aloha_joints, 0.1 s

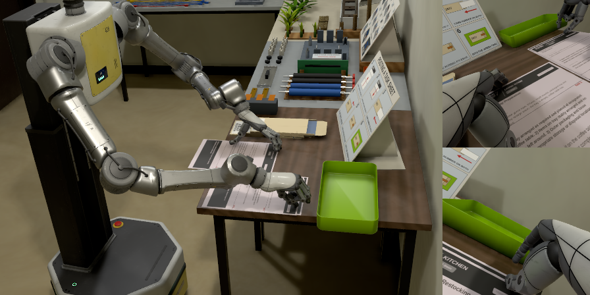R joints 37 29 -47 68 -5 -27 70, 818 -183 25, 42 19 -89, 90 3 43, 11, tips 15 31 134, 17 70 135, 7 47 81, -11 43 71. L joints 22 40 -47 110 24 -55 60, 587 137 -2, -5 -34 -94, -99 12 1, 104, tips 6 39 114, 25 -143 112, 7 -142 112, -10 -143 108. Torso joints 712. Base. Camera 1047 -1528 1000, -29 82 -49, 95 29 -7
[0.376, 0.696, -0.825, 1.921, 0.417, -0.962, 1.051, 1.00, 0.006, 0.039, 0.114, 0.025, -0.143, 0.112, 0.007, -0.142, 0.112, -0.010, -0.143, 0.108, 0.639, 0.500, -0.813, 1.193, -0.088, -0.476, 1.217, 0.10, 0.015, 0.031, 0.134, 0.017, 0.070, 0.135, 0.007, 0.047, 0.081, -0.011, 0.043, 0.071, 0.712, 0.000, 0.000, 0.000]

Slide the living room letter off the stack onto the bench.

[0.375, 0.696, -0.826, 1.915, 0.425, -0.958, 1.048, 1.00, 0.006, 0.039, 0.115, 0.025, -0.143, 0.112, 0.006, -0.142, 0.113, -0.013, -0.140, 0.110, 0.636, 0.499, -0.812, 1.191, -0.090, -0.474, 1.218, 0.22, 0.013, 0.019, 0.135, 0.017, 0.072, 0.135, 0.007, 0.047, 0.080, -0.011, 0.043, 0.072, 0.712, 0.000, 0.000, 0.000]
